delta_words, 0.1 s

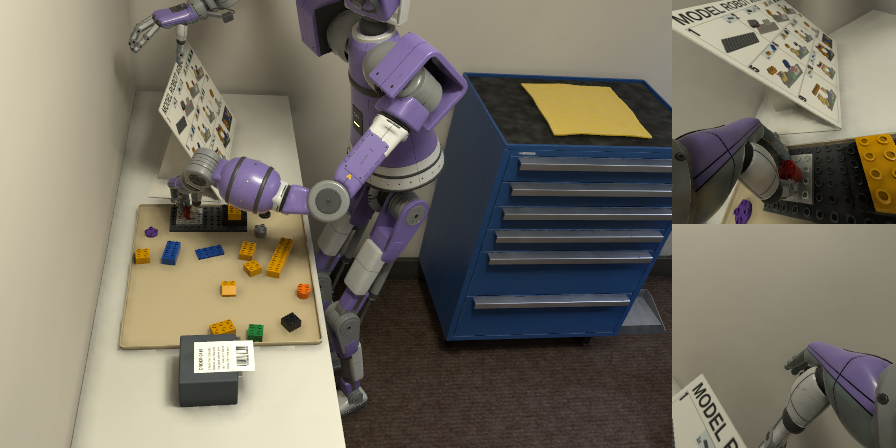R -356 784 1611, -35 92 -19, -82 -39 -42, 96, tips 15 -12 123, 21 106 124, 4 106 125, -13 107 122. L -252 1093 1391, 0 100 0, 62 0 -79, 23, tips 15 -28 124, 24 -67 125, 7 -66 125, -10 -43 56. Base. Camera 1990, 7 62 78, 99 -11 0

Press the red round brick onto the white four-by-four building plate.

R right 0t500500500r500500500 L right 2 near 12 tipaway 0 close 15t504467486i498516495m499517493r500500500 B500500500
